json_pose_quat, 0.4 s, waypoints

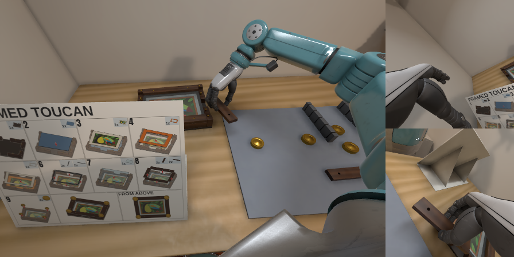R 510 -320 95, -6 1 -100, 6 100 1, 27, tips 15 24 124, 23 67 125, 6 66 125. L 387 190 483, 31 0 -95, -95 0 -31, 96, tips 15 12 123, 21 -106 124, 4 -106 125. Base. Head -28 49. Camera 180 -37 457, 58 -31 -75, -47 -88 0
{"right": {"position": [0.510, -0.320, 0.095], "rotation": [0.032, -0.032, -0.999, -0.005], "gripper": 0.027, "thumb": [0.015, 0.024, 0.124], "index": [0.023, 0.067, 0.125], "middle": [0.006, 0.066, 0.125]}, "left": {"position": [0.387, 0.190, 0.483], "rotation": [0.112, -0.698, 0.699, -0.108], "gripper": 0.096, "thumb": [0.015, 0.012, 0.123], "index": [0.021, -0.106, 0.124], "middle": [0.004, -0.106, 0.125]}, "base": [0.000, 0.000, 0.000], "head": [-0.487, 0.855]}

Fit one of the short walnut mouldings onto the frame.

{"right": {"position": [0.595, -0.315, 0.080], "rotation": [0.035, -0.150, -0.988, -0.006], "gripper": 0.013, "thumb": [0.016, 0.040, 0.120], "index": [0.022, 0.059, 0.123], "middle": [0.006, 0.058, 0.122]}}
